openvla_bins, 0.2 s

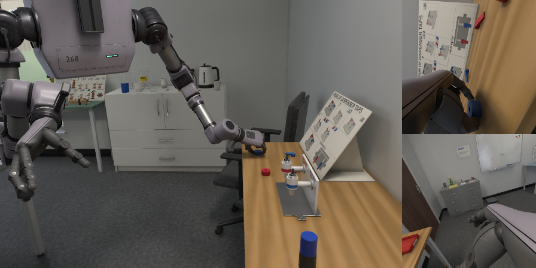R -276 79 581, 67 72 -17, -53 30 -79, 96, tips 15 -12 123, 26 105 124, 5 106 125, -16 106 122, -40 102 103. L 265 80 1394, 33 51 79, -94 12 32, 17, tips 15 -24 124, 22 -68 125, 5 -44 74, -11 -40 65, -27 -37 59. Base. Camera 525, -5 -95 -30

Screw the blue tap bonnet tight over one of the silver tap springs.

128 128 128 128 128 128 255 128 128 128 128 128 128 128 128 128 128 128 128 128 128 128 128 128 128 128 128 128 3 129 122 126 128 133 127 128 128 127 128 128 127 128 128 127 128 128 128
